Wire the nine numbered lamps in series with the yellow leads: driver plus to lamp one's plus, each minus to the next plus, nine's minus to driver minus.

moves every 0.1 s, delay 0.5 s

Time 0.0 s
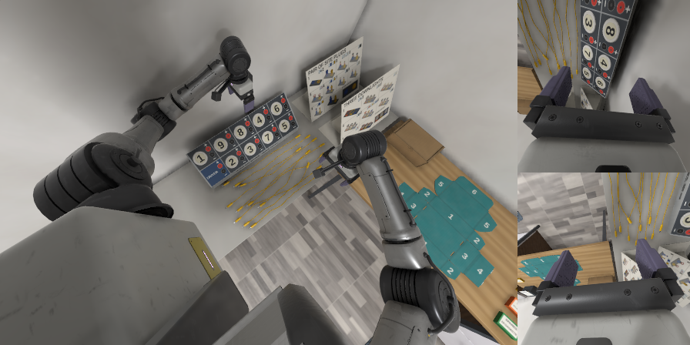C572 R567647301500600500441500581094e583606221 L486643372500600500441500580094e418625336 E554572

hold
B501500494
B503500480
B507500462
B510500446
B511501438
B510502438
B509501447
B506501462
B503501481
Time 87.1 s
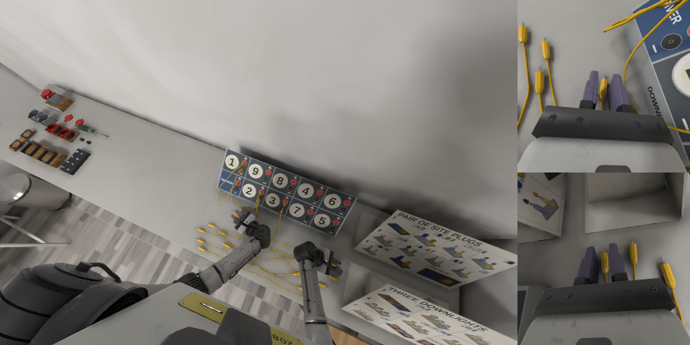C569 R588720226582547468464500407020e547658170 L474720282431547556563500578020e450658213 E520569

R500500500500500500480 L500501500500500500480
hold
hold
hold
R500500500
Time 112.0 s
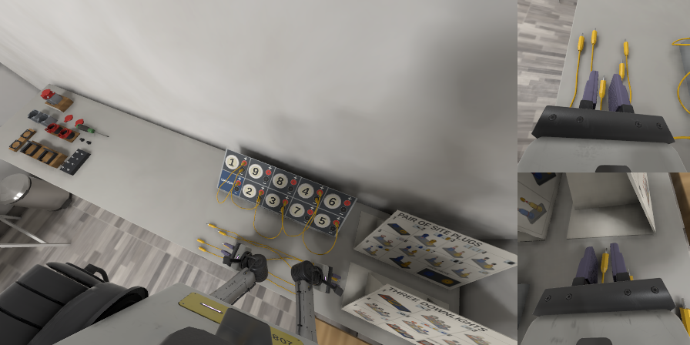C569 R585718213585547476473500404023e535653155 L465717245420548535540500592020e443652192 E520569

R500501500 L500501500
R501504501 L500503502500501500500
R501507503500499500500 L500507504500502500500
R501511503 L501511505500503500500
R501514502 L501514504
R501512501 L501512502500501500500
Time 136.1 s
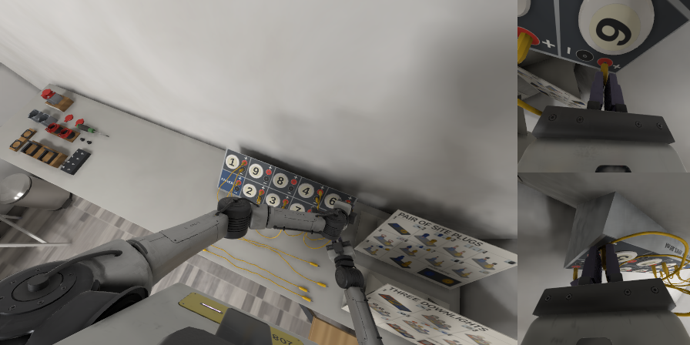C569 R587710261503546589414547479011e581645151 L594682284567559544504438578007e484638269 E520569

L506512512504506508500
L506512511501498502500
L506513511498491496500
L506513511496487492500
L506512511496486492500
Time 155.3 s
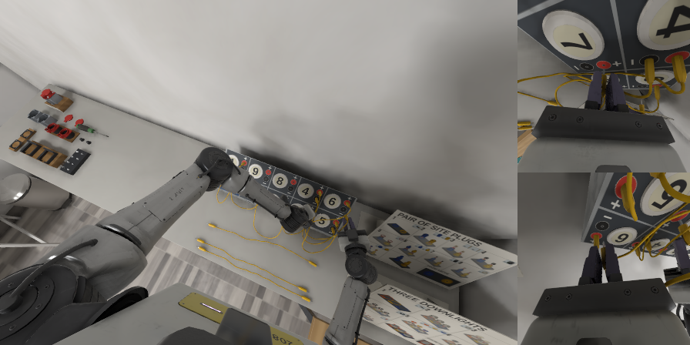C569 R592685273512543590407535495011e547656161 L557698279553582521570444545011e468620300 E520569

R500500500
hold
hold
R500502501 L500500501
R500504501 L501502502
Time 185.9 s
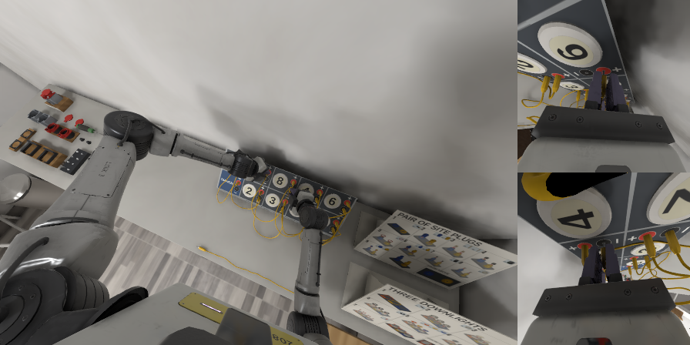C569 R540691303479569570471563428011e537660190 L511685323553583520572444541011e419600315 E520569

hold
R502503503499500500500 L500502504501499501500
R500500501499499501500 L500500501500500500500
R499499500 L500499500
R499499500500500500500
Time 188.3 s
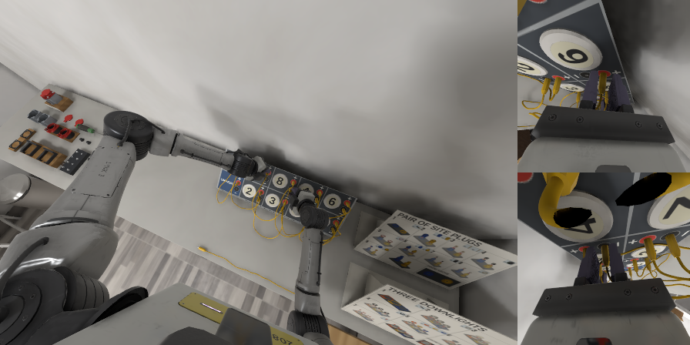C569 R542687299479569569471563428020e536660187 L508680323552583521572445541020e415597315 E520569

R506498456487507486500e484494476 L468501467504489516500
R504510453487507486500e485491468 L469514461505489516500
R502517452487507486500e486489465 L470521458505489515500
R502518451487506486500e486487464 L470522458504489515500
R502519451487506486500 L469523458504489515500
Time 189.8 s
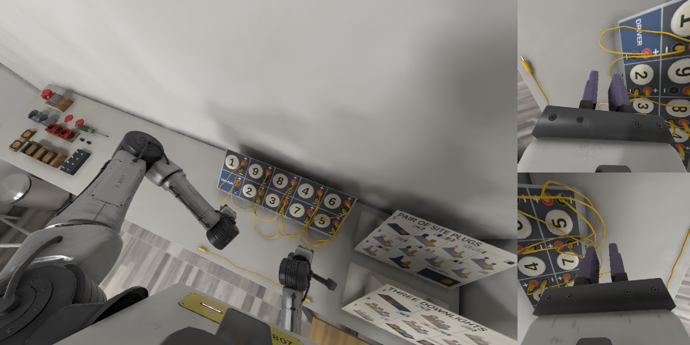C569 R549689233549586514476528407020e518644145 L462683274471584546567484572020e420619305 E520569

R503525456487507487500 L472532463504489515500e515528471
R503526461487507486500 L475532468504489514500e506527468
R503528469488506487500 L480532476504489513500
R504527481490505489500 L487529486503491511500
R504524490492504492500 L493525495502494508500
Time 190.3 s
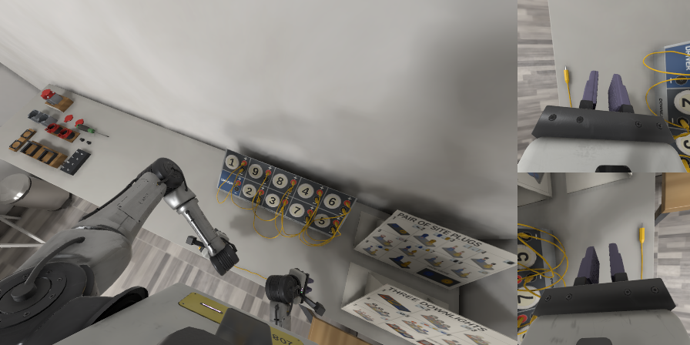C569 R551701209570571489471514405020e516639138 L447698254441568543555495583020e431635293 E520569

R503516498496503496500 L497516500501497504500
R502509500 L498509501
hold
R500501500
hold
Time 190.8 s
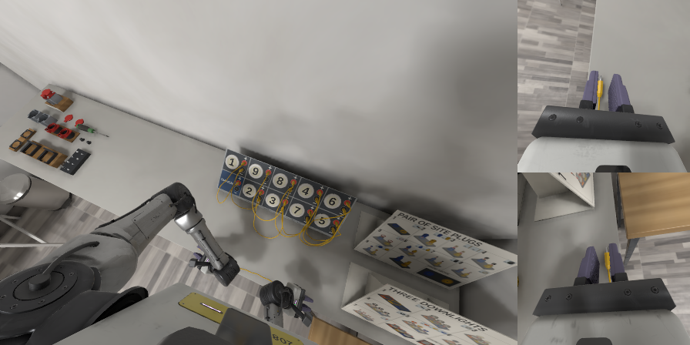C569 R553716193581548467462501408020e515642144 L436716242419548535539500592020e433646279 E520569

hold
R501503502500499500500 L500504502
R501507503 L501508503500501500500
R502511504500499500500 L501511504
R501514503 L501513503
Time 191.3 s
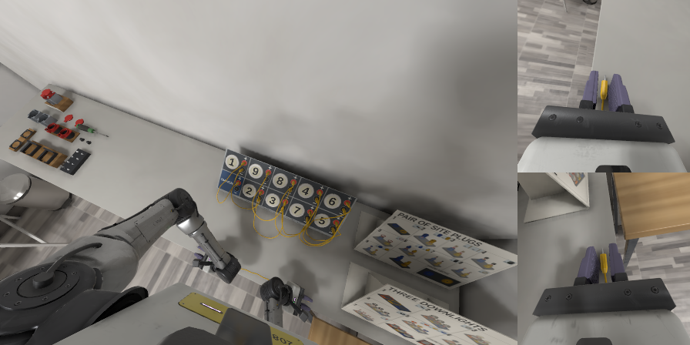C569 R553718193581547465461500408020e515644146 L436718242419547534539500592020e434647277 E520569

R501513502 L500512501
R500508501 L501508500
R500504500 L501504500
L500502500
hold
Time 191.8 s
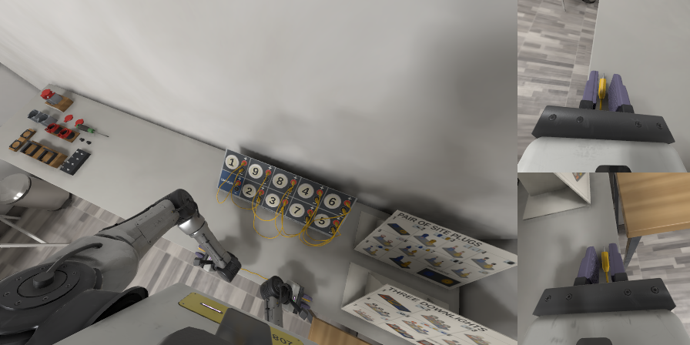C569 R554721194582547466462500408020e517646149 L436721243419547535539500592020e435648276 E520569

R500501500500500500480 L500501500500500500480
hold
hold
hold
hold
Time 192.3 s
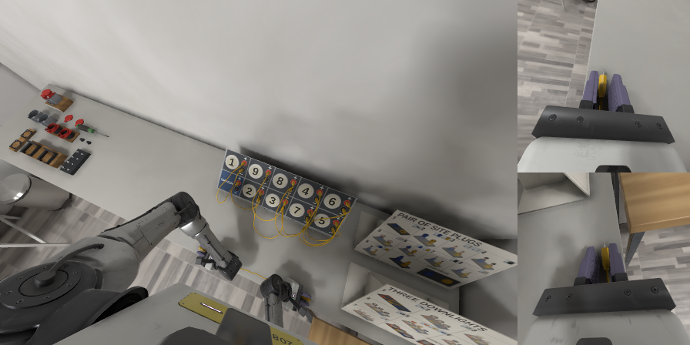C569 R554724194582546466462500408020e517646150 L436724243419547535539500592020e436648275 E520569

hold
hold
hold
R500496500501499501500 L500496499500501498500
R498490502502499502500 L501491500500501497500
R495481507504498505500 L503482502500502493500
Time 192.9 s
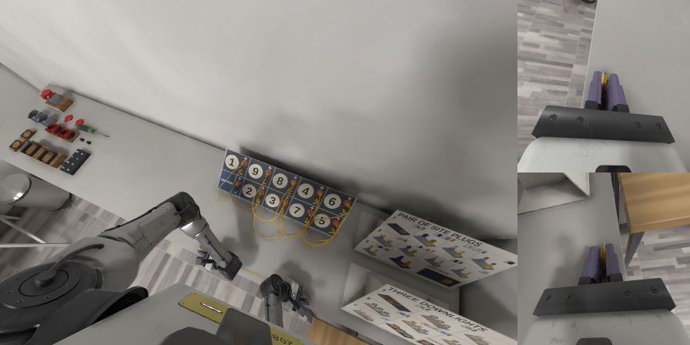C569 R554724194582546466462500408011e517647150 L436724243419546535539500592010e436648275 E520569

R491475515506497508500 L505476507500504489500e493485522
R487472526509495510500e501492486 L506474515500505486500
R484472536511494511500e508498491 L507476523500506484500
R484473542511494511500e505501498 L508478527500506483500
R483474543511495512500e498502505 L508480527500506483500
R482475543511495512500 L507480527500506483500e481472526
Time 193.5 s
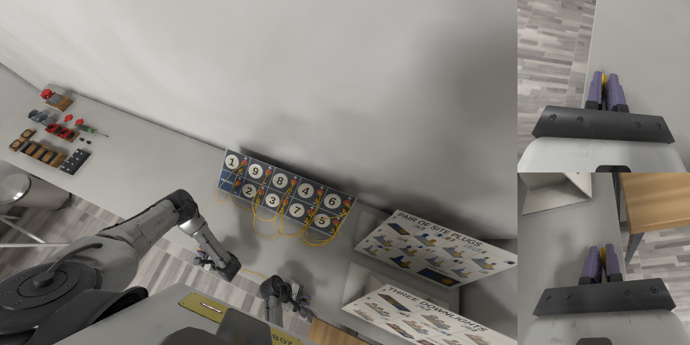C569 R552717197579554471464503407011e515643145 L438718244425555538543496590010e433645280 E520569

R482475543511495511500 L508480527500506483500e470474520
R482475543511494511500e508510513 L509480528500506482500e459475513
R482475544511494512500e511513516 L509482529500506482500e454475508
R484477543510494512500e505511519 L510484530500506482500e453475504
R483479544510495512500 L510485530500507482500e453476498
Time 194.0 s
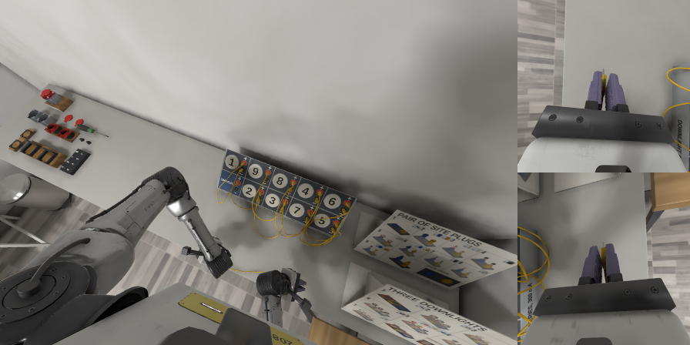C569 R544704216569572489471513405011e516643145 L441707256447572544548484586010e426631296 E520569

R484480545511495512500e505512525 L509486530500507482500e452476494
R485480545511495512500e514515527 L510486530500506482500e453477490
R486481545511494511500 L511486530500506482500e458477488
R484481546511494512500 L510486529500506482500
R483480547512495513500e507510532 L508486529500506482500
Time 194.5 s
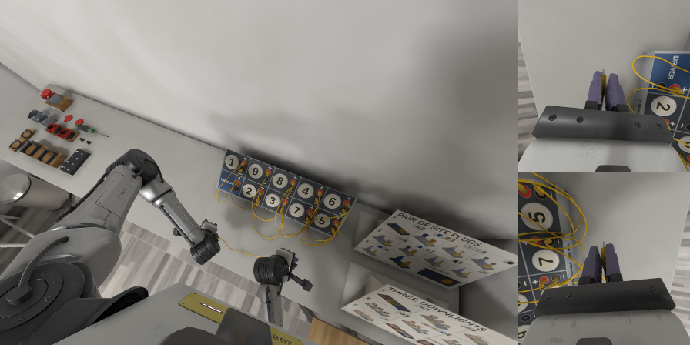C569 R534691241551585512477527407011e517648154 L447697272480586547549467580010e403618299 E520569

R485480546511495512500e515512534 L510487529500506482500
R486480544511494511500e511509533 L514493526500507482500
R485481544511494512500e505506533 L515500522500507482500
R484481544511495512500e514507535 L517510518500506482500
R485484543511495512500e516506534 L521517515500505482500
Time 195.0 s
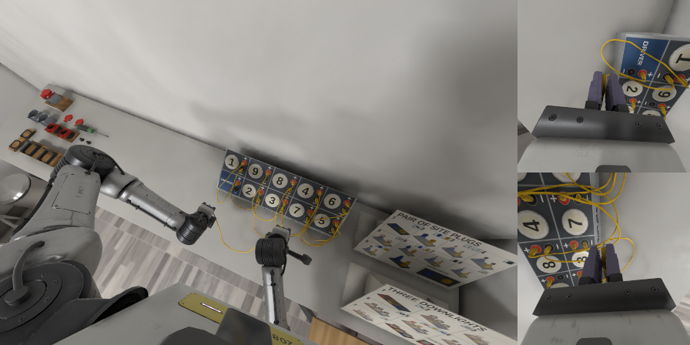C569 R526681262531590532478539411011e521654169 L451690286510587548546453576010e383605295 E520569

R487494540511494512500e512503525 L523521512500506482500
R487506536511494512500 L522522511499506483500
R487518532511495512500 L518522511499505485500
R490526530510495512500 L517520512500504488500
R492529527509495510500 L512517511500503493500
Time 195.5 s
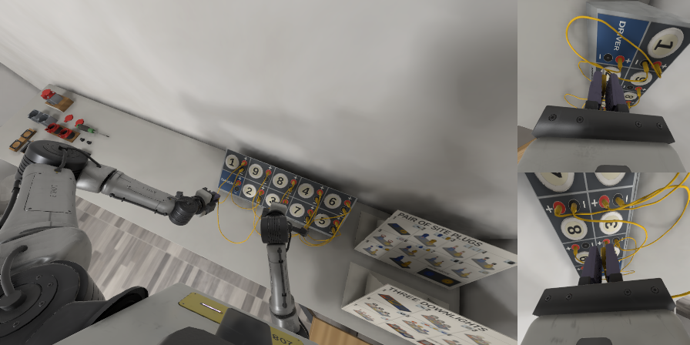C569 R518670288507585553477553418011e527658187 L460691299546577545535438570010e379602293 E520569

R494528524508496509500 L508514510
R497524519506498506500 L504510508500500499500
R501519513 L502507505
R503513508
R503507506500500500500
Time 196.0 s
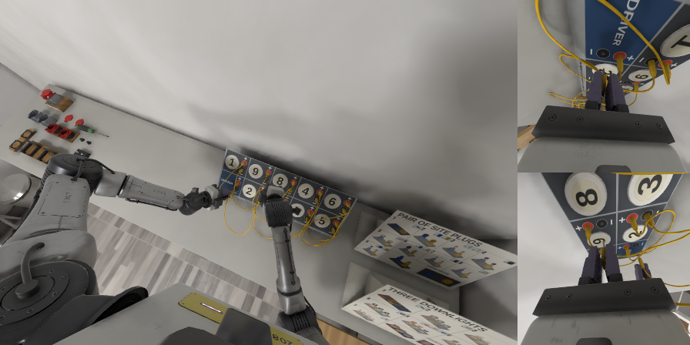C569 R512678304486574566473561426011e533659195 L469700304566564540526432568010e382613289 E520569

R502503503
hold
hold
hold
hold
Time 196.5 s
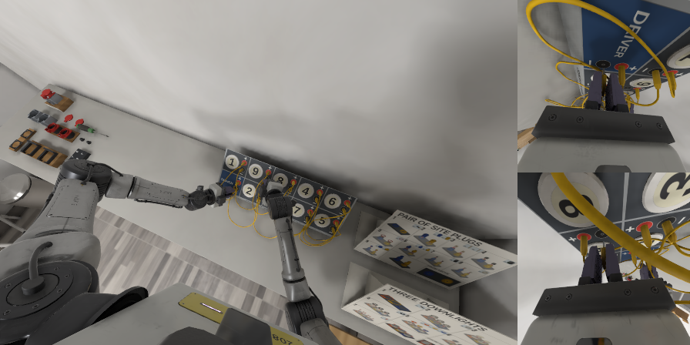C569 R511687312479568570470564429011e536659199 L471704307567563539525431568010e384616289 E520569

L496497500
L491494499
L484494501
L483497504
L489502506
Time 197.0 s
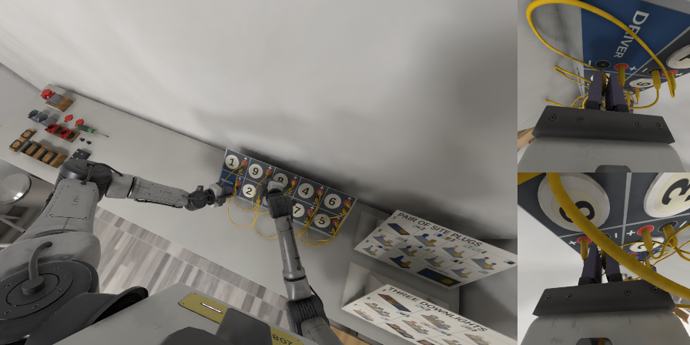C569 R511688312479568570470564429011e537659199 L471704307567563539525431568010e384616289 E520569

L500505506e503502502
L511505500e510505506
L517503496e513506507
L516501495e511505505
L510501497e507504503
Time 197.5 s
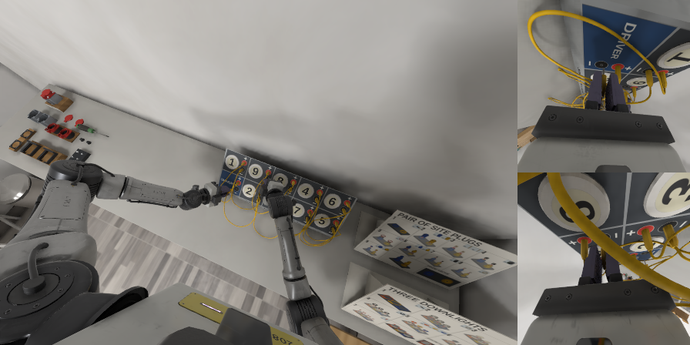C569 R511688312479568570470564429011e537659199 L465703308567563539525431568010e379613287 E520569

L505501498e503502502
hold
hold
hold
hold
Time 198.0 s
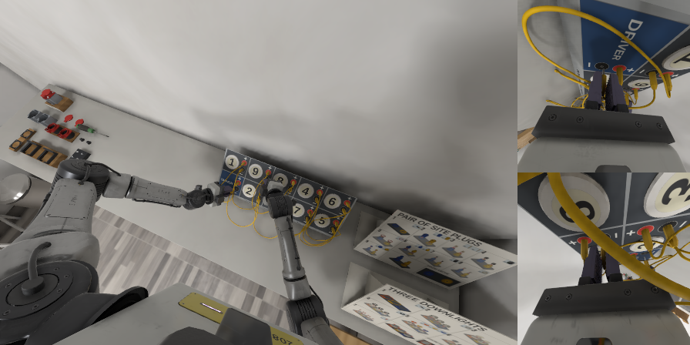C569 R511688312479568570470564429011e537659199 L471704307567563539525431568010e384615289 E520569

R501502501 L500502501498501500500
R502504502 L501503502497501500500
R502505504 L502505504
R502505504 L502506504499500501500
R502504503 L501504503
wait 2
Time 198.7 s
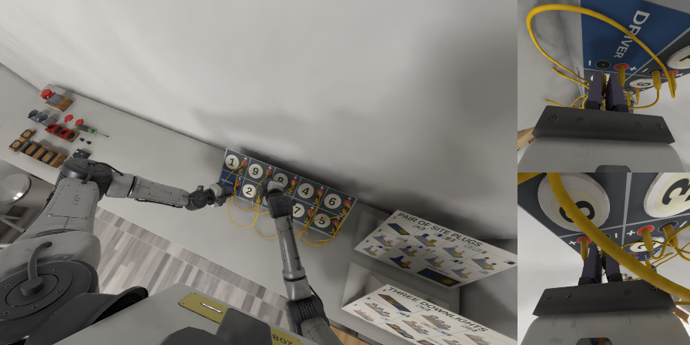C569 R511688312479568570470564429011e537659200 L471705307567564538525432569010e385615290 E520569

R502505503 L501505504
R504509506499501499500 L502509507501499501500
R506511508499502498500 L501510509501498502500
R506510507498502497500 L500509509
R507510507 L500509509500498503500
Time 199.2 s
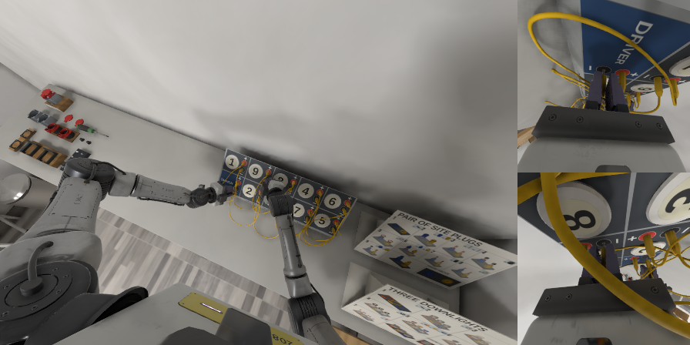C569 R512690314479568570470564429011e538659201 L472706308567565537526434570010e386616290 E520569

hold
L500507507501498502500
hold
hold
R503503502499501499500e496499500 L500503503500499501500
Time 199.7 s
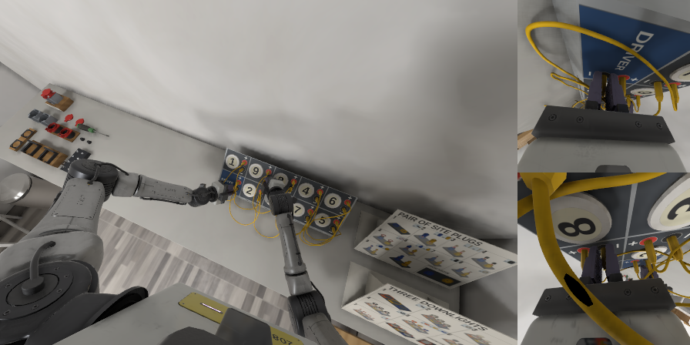C569 R513692315480568570470564429011e538659203 L472709310567565537526433570011e388618290 E520569

R501500500500500501500e497500498 L500500500500500500500
R500500500500499501500 L500499500500501500500
hold
hold
R500500500500500500510 L501499500500500500510
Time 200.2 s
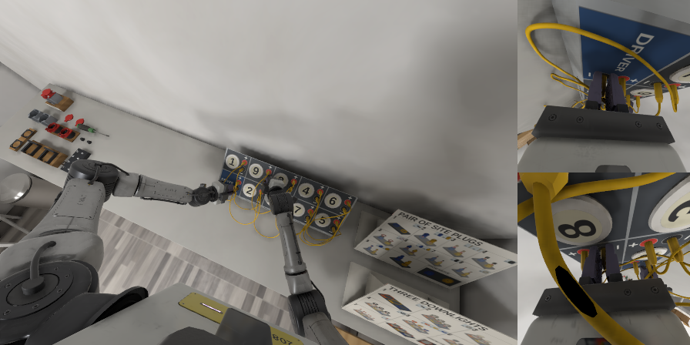C569 R513692315480568570471564429011e538659203 L472709310566565537525433570010e387618290 E520569

R500500500500500500509 L501499500500500500509
hold
hold
L500500499
hold
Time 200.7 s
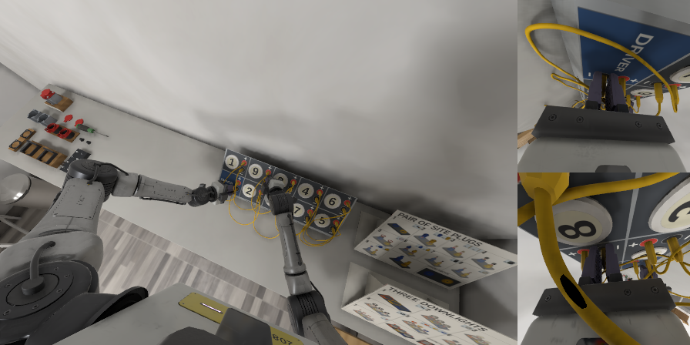C569 R513692315479568570471564429011e538659202 L472709310566565537526434570010e387617290 E520569

hold
R500500500
hold
hold
hold
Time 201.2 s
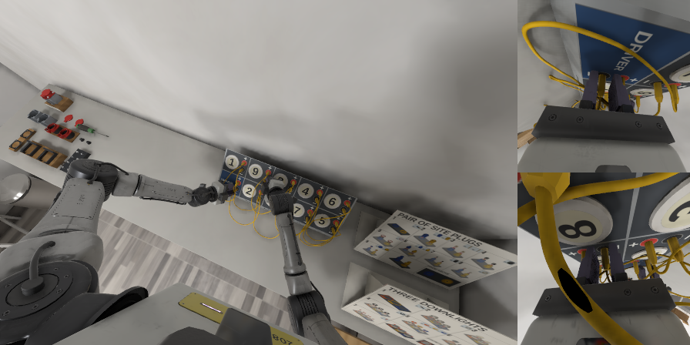C569 R513692315479568570471564429020e538659202 L472708310567565537526434570020e387617290 E520569

hold
R502495495 L496496498
R504489489 L490490494
R506480479 L479481489
R508473471 L471474484
R510467464 L465468481e465469487
R512464461 L463466479e463465484
R516466459e508499464 L460467482e463464478
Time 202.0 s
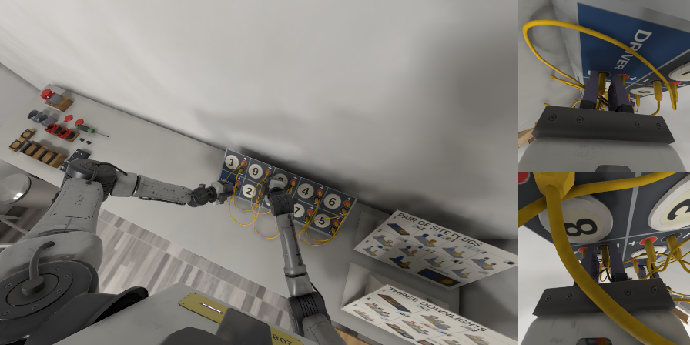C569 R514688312479568570471564429020e538659200 L469706308567565537526434570019e385616289 E520569

R521469457e512498462 L455470485e464463473
R525475457 L452475487e467463472
R527481460 L452480489
R522486469 L462486493
R514491480 L476491496
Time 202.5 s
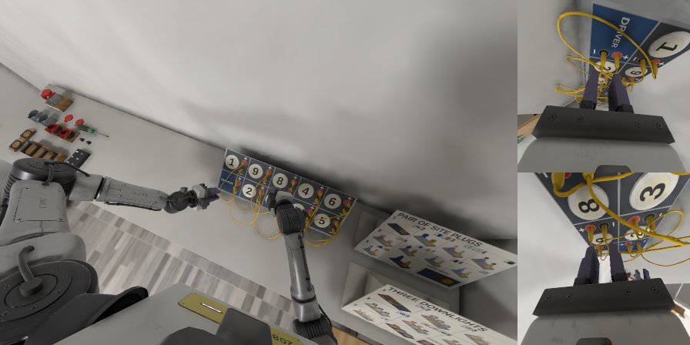C569 R520673295479568570471564429020e542660184 L453691300566565537526434570019e367600282 E520569

R507496491 L489496499
hold
hold
hold
hold
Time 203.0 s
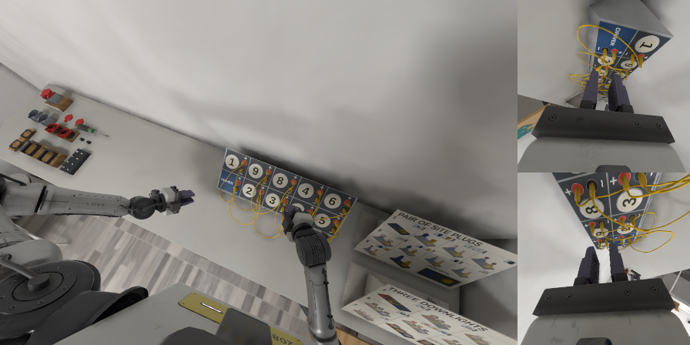C569 R530663277479568570471564429020e551658168 L432681295566565537526434570019e355584270 E520569

hold
hold
hold
hold
hold
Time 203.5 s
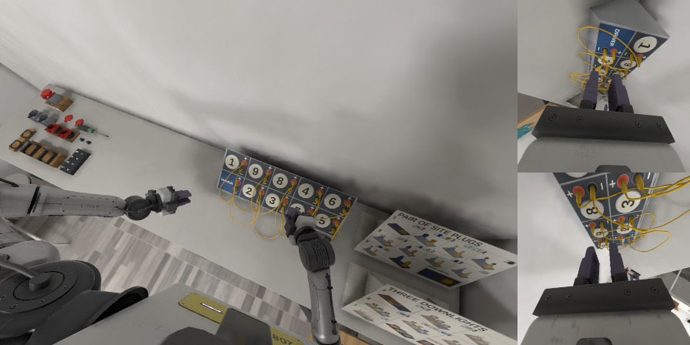C569 R531663276479568570471564429020e552657167 L431681295567565537526434570019e354583270 E520569

hold
hold
hold
hold
hold
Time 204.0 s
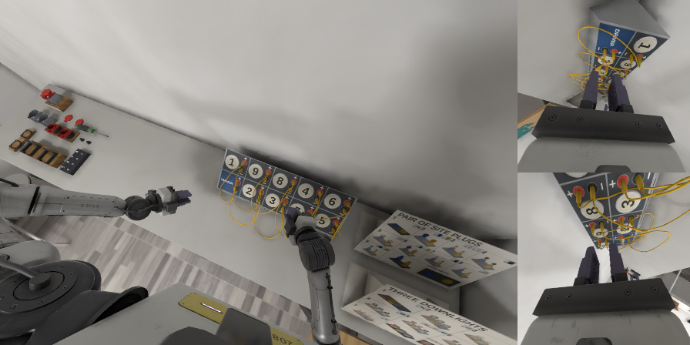C569 R531663276479568570471564429020e552658167 L431681295567565537526434570019e354583270 E520569

done
